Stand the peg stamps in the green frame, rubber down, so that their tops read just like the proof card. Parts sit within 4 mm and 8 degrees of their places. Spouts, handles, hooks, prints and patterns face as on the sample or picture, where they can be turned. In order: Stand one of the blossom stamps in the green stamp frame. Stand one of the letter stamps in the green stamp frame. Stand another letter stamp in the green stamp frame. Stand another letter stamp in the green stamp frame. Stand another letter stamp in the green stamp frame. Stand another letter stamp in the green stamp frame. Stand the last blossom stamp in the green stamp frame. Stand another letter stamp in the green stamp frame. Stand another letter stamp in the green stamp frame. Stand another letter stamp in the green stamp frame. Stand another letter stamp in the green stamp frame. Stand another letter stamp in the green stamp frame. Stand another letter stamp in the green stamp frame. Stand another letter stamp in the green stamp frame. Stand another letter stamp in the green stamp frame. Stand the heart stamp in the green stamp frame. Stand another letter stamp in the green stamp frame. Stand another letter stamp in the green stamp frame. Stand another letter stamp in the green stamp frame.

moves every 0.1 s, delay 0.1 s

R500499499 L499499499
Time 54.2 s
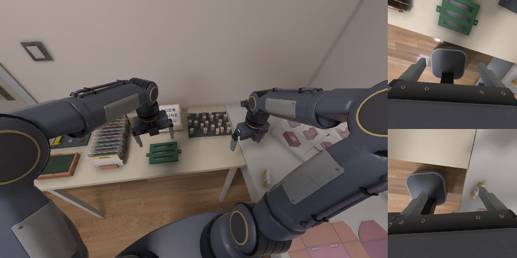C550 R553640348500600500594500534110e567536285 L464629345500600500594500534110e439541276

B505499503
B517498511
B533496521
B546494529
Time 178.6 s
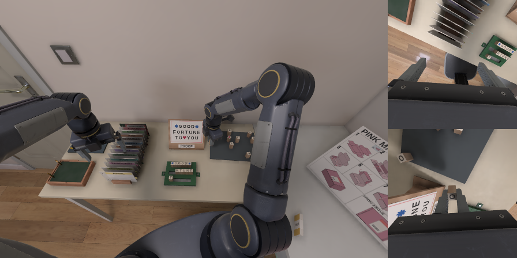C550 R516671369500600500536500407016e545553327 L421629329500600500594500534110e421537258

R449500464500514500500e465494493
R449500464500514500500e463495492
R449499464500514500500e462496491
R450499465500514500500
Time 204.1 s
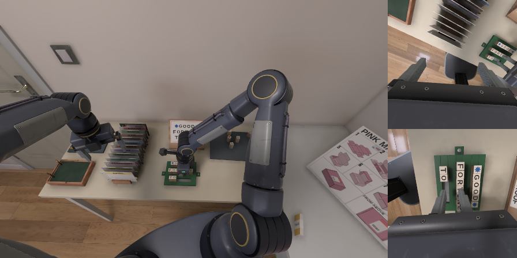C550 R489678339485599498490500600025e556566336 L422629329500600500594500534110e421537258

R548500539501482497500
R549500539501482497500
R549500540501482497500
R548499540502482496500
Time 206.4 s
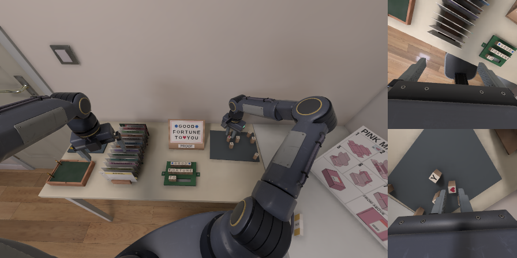C550 R551680392500600500424500565025e586583333 L421629329500600500594500534110e421537257

R499503498
R499508498
R500512499
R500513499
R500511499
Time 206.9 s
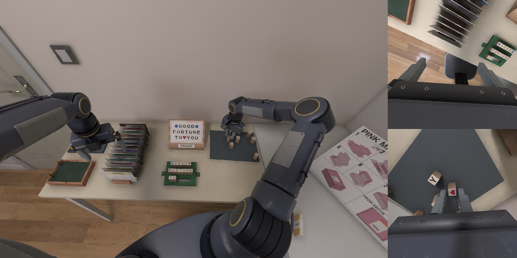C550 R551684391500600500424500565025e585586334 L421629329500600500594500534110e421537257

R499508499
hold
hold
R500499499
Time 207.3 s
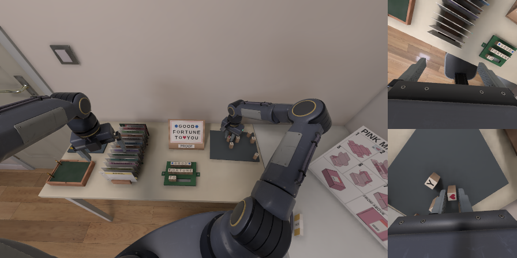C550 R550688391500600500424500565025e585587335 L421629329500600500594500534110e421537257

hold
R500499499500500500475
hold
hold
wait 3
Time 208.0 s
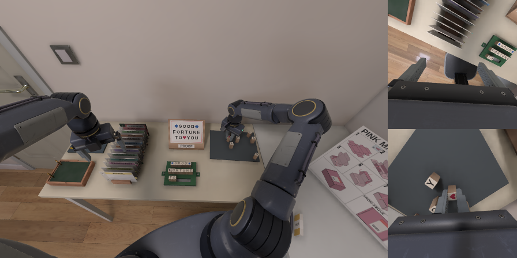C550 R550688391500600500424500565016e585587335 L421629329500600500594500534110e421537257

R500498499
R500493499
R500486499e503496496
R499477499
R499470498
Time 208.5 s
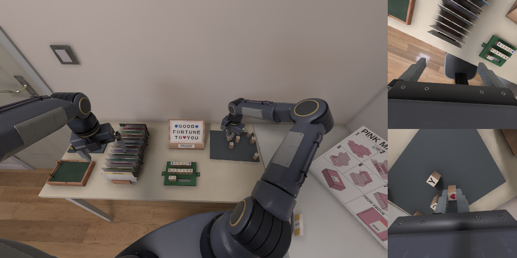C550 R551682391500600500424500565016e586585333 L421628329500600500594500534110e421537257

R493468493500502500500
R485472486500505500500
R473482476500510500500
R463491467500514500500
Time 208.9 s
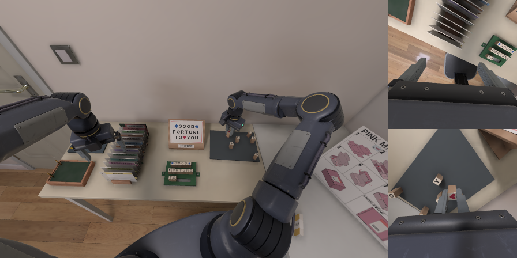C550 R544671386500600500429500570016e584575329 L421628329500600500594500534110e421537257

R456497461500516500500e485483499
R453499458500517500500e483486501
R452499457500518501500
R452499457500518500500
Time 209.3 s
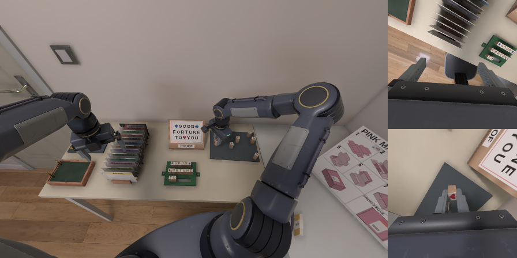C550 R525671369500600501448499586016e576568329 L421628329500600500594500534110e421537257

R452499457499519500500
R452499457499519500500
R453499457500518501500e468494509
R452500457500518501500e465496510
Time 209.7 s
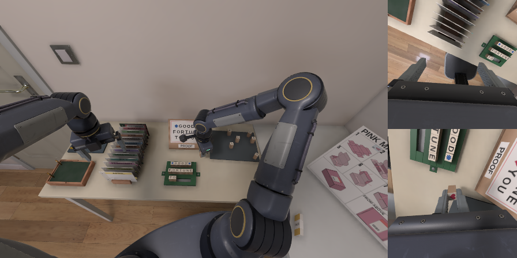C550 R505671351500600500473500596016e563563332 L421629329500600500594500534110e421537258

R453502458500518500500e460498510
R455505459499518500500
R464511467500514500500
R474518475500511500500
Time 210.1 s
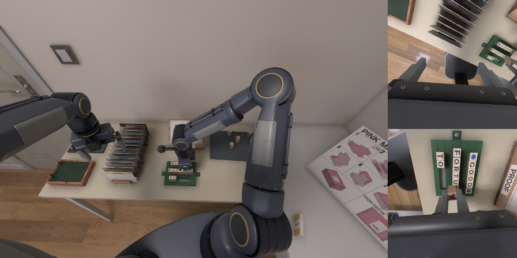C550 R487673335501600500496500600016e545563336 L422629329500600500594500534110e421537258

R485522485500506501500
R494522494500503501500
R499518498
R500512499
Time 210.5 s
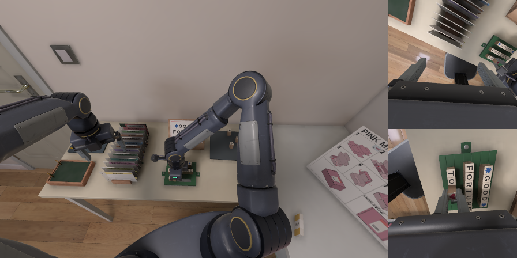C550 R483683331500600500503500600016e537568339 L422629329500600500594500534110e421537257

R500505499
hold
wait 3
R501500500
hold
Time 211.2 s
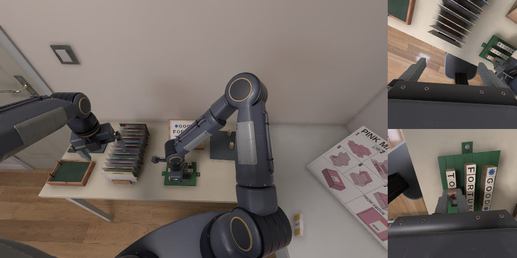C550 R482684331500600500503500600016e536569340 L422629329500600500594500534110e421537257

R501500500
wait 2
R500500499
R500502499
R500504499
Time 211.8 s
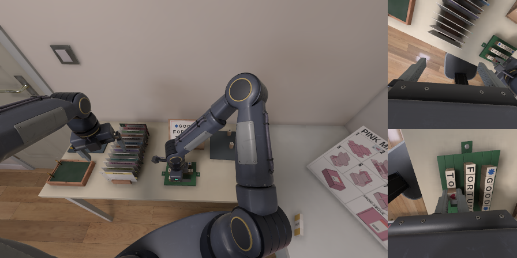C550 R483685331500600500503500600016e536569340 L422629329500600500594500534110e421537257

R500505499
R500504499
R500503500
R499503500
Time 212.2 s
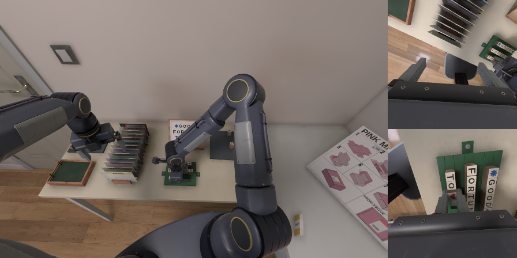C550 R482687331500600500503500600016e534570341 L422629329500600500594500534110e421537257

R499504499
R500504499
hold
hold
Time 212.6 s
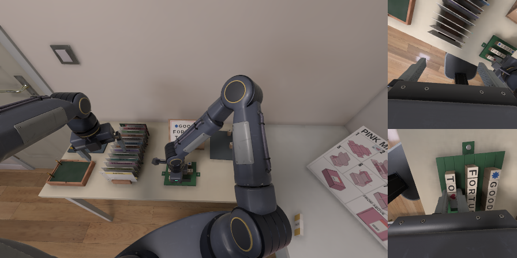C550 R482688331500600500503500600016e533571341 L422629329500600500594500534110e421537257

hold
R500499499500500500510
R500499499500500500509
hold
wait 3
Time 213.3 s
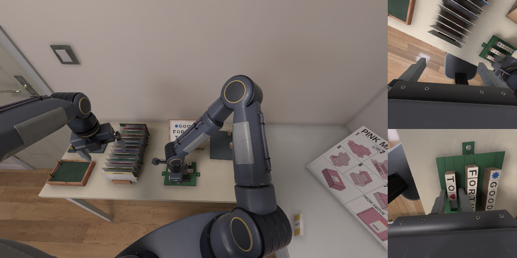C550 R482688331500600500503500600025e533571341 L422629329500600500594500534110e421537257

R500498499
R500494499
R501489499e508497499
R501484500e510494497
R504482502
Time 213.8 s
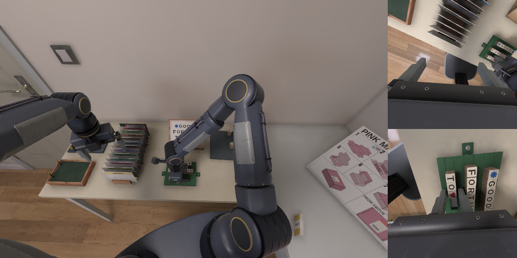C550 R482685331500600500503500600025e536569340 L422629329500600500594500534110e421537258

R509482505
R521487513500499500500
R535492523500498500500
R546497531500498500500
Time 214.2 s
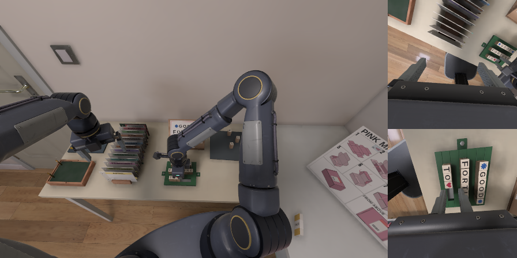C550 R488679336500600500502500600025e547565337 L422629329500600500594500534110e421537258

R551499535500497500500
R554499537500497500500e545502490
R555499538500498500500e543504489
R555500538500498500500e538505488
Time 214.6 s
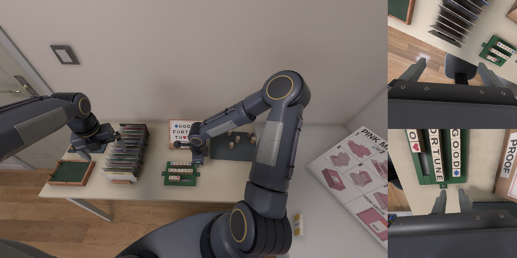C550 R510678351500600500498500600025e566565333 L421629329500600500594500534110e421537258

R555501537500497500500e533506489
R555501536501497499500e529508491
R554501537501497499500
R551503535501497500500
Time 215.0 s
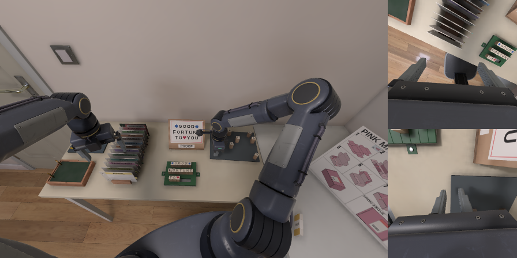C550 R533679367500600500494500600025e579569328 L421629329500600500594500534110e421537258

R545504530500497500500
R534503522
R519501513
R508500505
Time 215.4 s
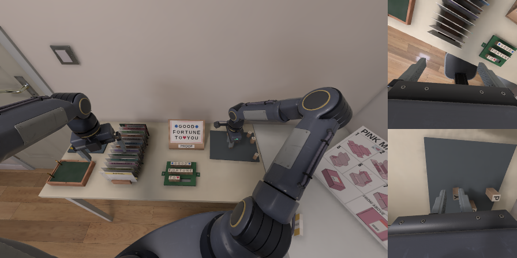C550 R550681379499600499491501600025e584573328 L421629329500600500594500534110e421537257

R502500501
hold
hold
hold
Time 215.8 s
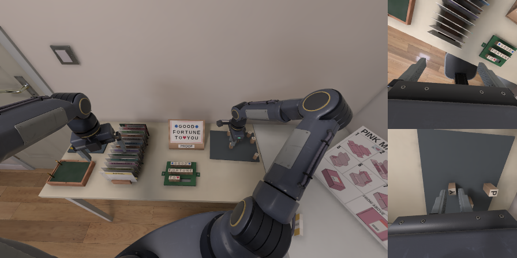C550 R551681380500600500491500600025e584573328 L421629329500600500594500534110e421537258

hold
hold
R498498499
hold
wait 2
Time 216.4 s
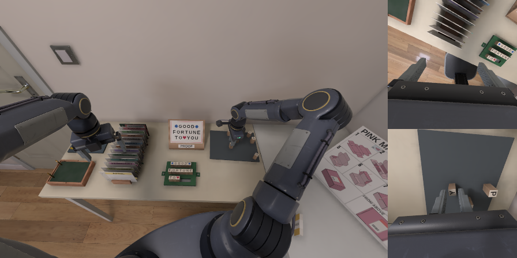C550 R551681380500600500491500600025e584573328 L421629329500600500594500534110e421537258

R500503498500499500500
R500508498
R500512499501499500500
R500513500
R499511499500500500500
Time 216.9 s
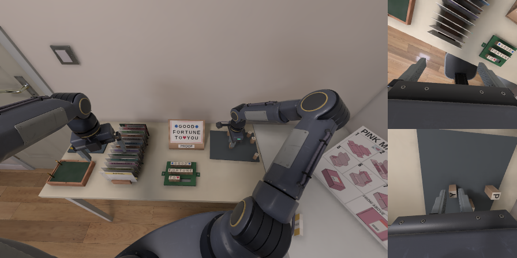C550 R551685379500600500490500599025e584576329 L421629329500600500594500534110e421537258

R500508499
R500503499
hold
hold
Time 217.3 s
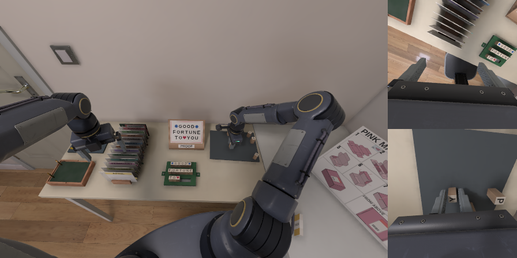C550 R551688379500600500490500599025e584577331 L421629329500600500594500534110e421537258

R500499499500500500475
hold
hold
hold
hold
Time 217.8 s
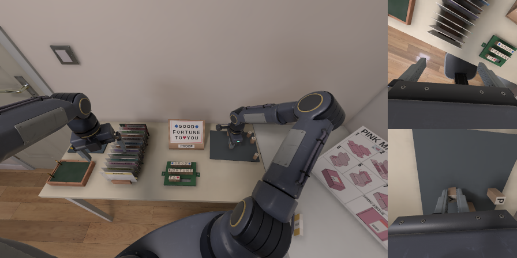C550 R551688379500600500490500599016e584577331 L421629329500600500594500534110e421537258

hold
R499496499
R499490499e502498497
R500482499
R500473499
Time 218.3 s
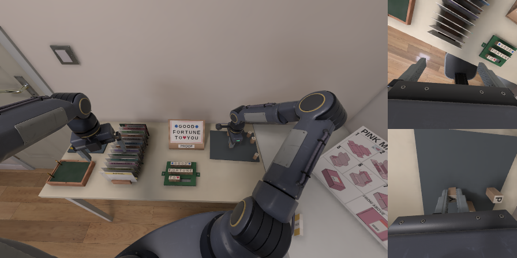C550 R551684379500600500490500599016e585575329 L421629329500600500594500534110e421537257

R497468497500504500500
R493470493500510500500
R485477488500521500500
R476487482500534500500
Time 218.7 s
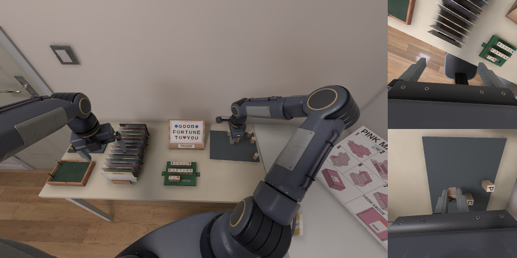C550 R548672377500600500506500600016e582567324 L421629329500600500594500534110e421537258

R469495477500543500500
R466498474500548500500e479485500
R465499473500551500500
R466499473499551500500
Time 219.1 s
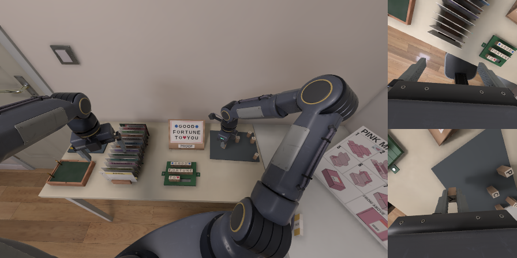C550 R534671367500600501567499574016e573559324 L421629329500600500594500534110e421537258

R466499473499551500500
R465499473500551500500
R466499473500550500500
R465499472500552501500e471490500
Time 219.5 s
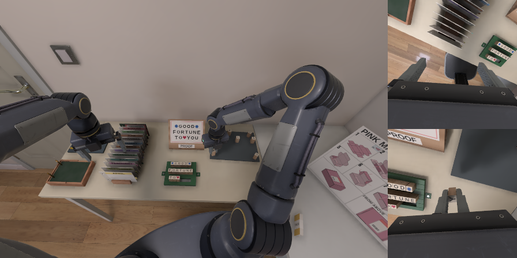C550 R520671356500600500600500510016e560554324 L421629329500600500594500534110e421537258

R465499473500552500500e470492499
R466500474500551500500e468492498
R465500473500551500500e465492496
R466499473500551500500e463491494
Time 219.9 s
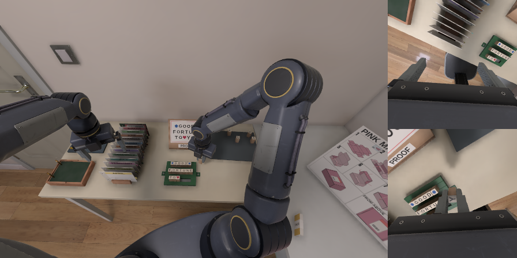C550 R505671345500600500579500439016e546550322 L421629329500600500594500534110e421537258

R466500473500551500500e461493492
R467503474500549501500
R470509476500545501500
R477515481500535500500
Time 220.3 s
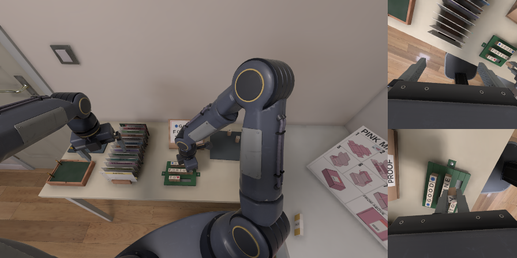C550 R491673334500600500520500402016e529547319 L422629329500600500594500534110e421537258

R485520488500523500500e458506495
R493522494500512500500e463509498
R498520498e474510502
R500515500e484509503
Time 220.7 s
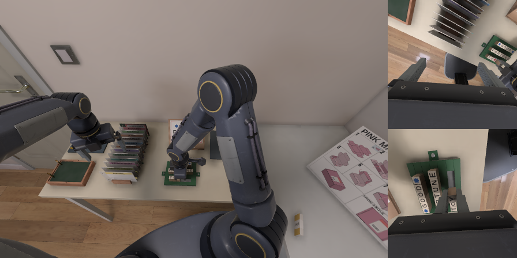C550 R487682331500600499497499400016e514551318 L422629329500600500594500534110e421537258

R500508500
R501503499
R501500499
hold
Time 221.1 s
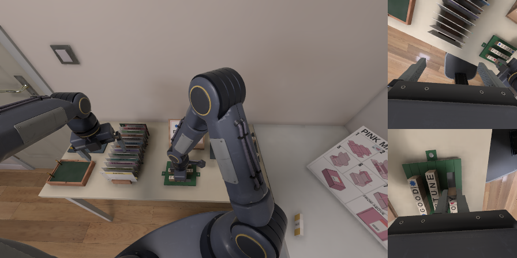C550 R487684331500600500498500400016e512552318 L422629329500600500594500534110e421537258

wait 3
R502499500
hold
hold
R500500499
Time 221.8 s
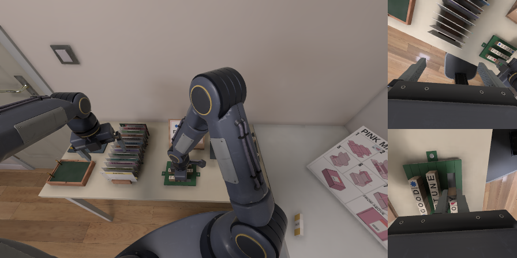C550 R487684331500600499498499400016e512552318 L422629329500600500594500534110e421537258

hold
hold
R500501499
R499503499
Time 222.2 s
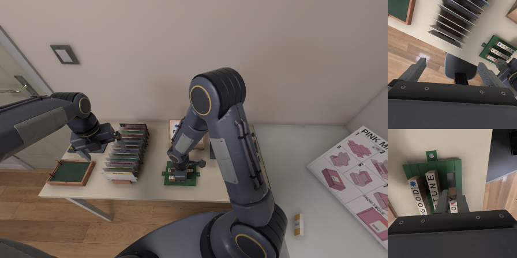C550 R487684331500600499498499400016e512553318 L422629329500600500594500534110e421537258

R499505500e490503499
R499505500
R500504499
R500503499
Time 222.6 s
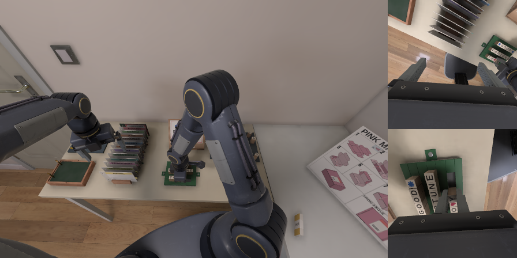C550 R486687331500600500498500400016e509554318 L422629329500600500594500534110e421537258

R500504499
R500504499
R500503499
hold
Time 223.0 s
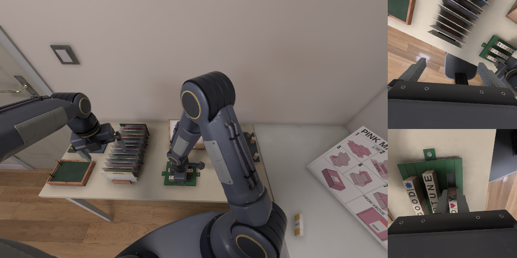C550 R486688331500600500498500400016e507555319 L422629329500600500594500534110e421537258

hold
R500500499500500500510
R500500499500500500509
hold
hold
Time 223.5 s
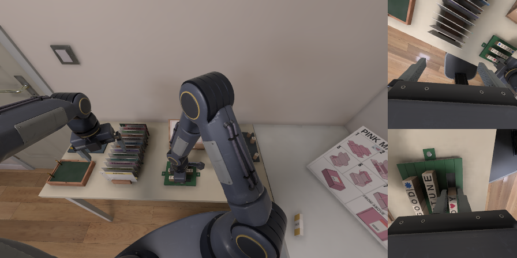C550 R486689331500600500498500400026e507555319 L422629329500600500594500534110e421537258

R501498500
R501495500
R501492499
R500486499
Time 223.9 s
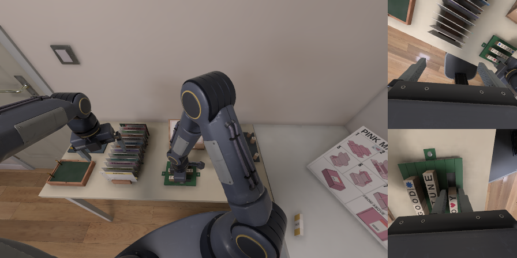C550 R486687331500600500498500400025e508554318 L422629329500600500594500534110e421537258

R502482500
R508482501500502500500
R517484504500504500500
R533489510500507500500
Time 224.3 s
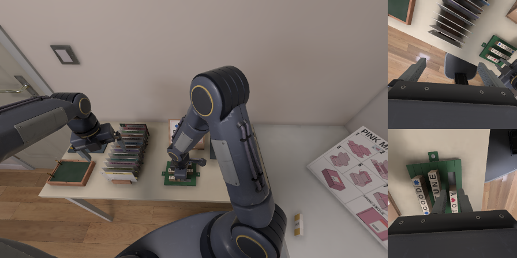C550 R489680332500600500495500400025e515549315 L422629329500600500594500534110e421537258

R549495515500509500500
R559499518500511500500
R564499520500513500500e545498509
R566499520500513500500e548500508
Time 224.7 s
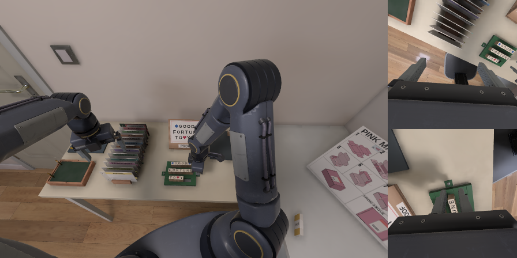C550 R512678340500600499479499402025e531547318 L422629329500600500594500534110e421537258

R566500520501513500500e546501505
R563500519501513500500e541503502
R563499520500513499500e539504500
R564499520500513499500
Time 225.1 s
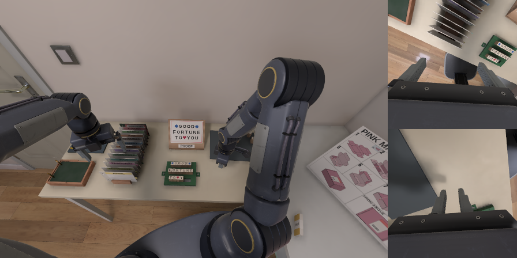C550 R540678348499600500461500408025e550548319 L421629329500600500594500534110e421537258

R565500520500513499500
R565502520500513500500
R562503519500512500500
R558503517500511499500
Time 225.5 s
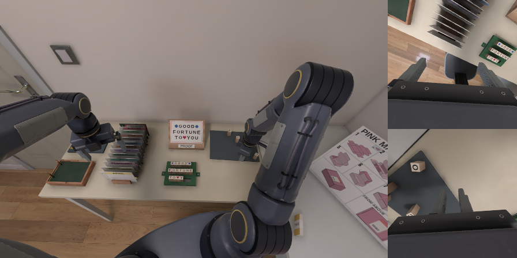C550 R567679357499600499444499417025e564552320 L421629329500600500594500534110e421537258

R548503514501510499500
R531502509501507500500
R515501505
R505500501500501499500
